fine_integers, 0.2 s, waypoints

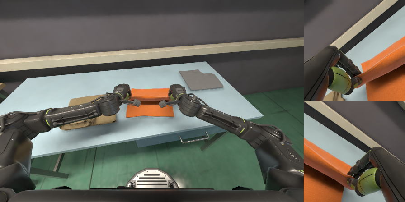R 523 -111 942, 45 8 -89, 89 5 45, 0, tips 16 34 123, 21 48 125, 5 47 125, -12 47 122, -28 49 109. L 522 136 945, 44 -5 -89, -90 2 -44, 0, tips 16 -33 124, 21 -47 125, 5 -47 125, -13 -47 122, -28 -49 109. Base. Head 0 49. Camera 101 0 1377, 66 0 -75, 0 -100 0
52283,-11073,94214,19136,20527,5403,0,1616,3356,12300,2139,4826,12494,452,4650,12530,-1224,4697,12192,-2783,4925,10934,52219,13591,94504,-19458,20178,-5098,0,1577,-3299,12352,2134,-4697,12452,497,-4727,12548,-1267,-4702,12192,-2787,-4927,10909,0,0,0,13,8498

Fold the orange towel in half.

50868,-11164,92346,18760,20109,5905,0,1989,6879,10496,1790,2540,11222,494,3539,11862,-1224,4692,12193,-2782,4977,10930,50818,13630,92545,-19126,19753,-5609,0,2066,-7150,10349,1813,-2612,11260,500,-3537,11861,-1267,-4696,12193,-2780,-4923,10910,-2,3,0,29,8498
